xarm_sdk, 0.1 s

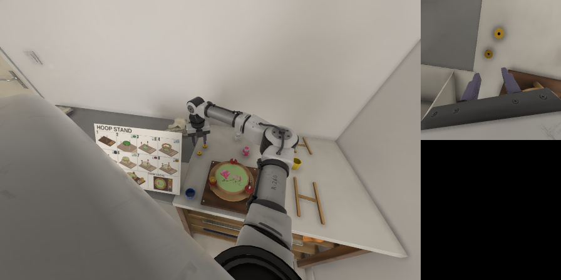R 633 433 119, 1 -1 -100, 78 -63 1, 46. Base. Camera 236 51 647, 58 45 -68, 61 -79 0
arm.set_servo_cartesian([633.3, 432.6, 118.7, 179.5, 0.0, 51.3])
arm.set_gripper_position(357)
base.move(0.0, 0.0, 0.0)

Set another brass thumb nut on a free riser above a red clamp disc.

arm.set_servo_cartesian([644.1, 446.7, 83.1, 179.4, 0.0, 62.2])
base.move(0.2, -0.1, 0.0)
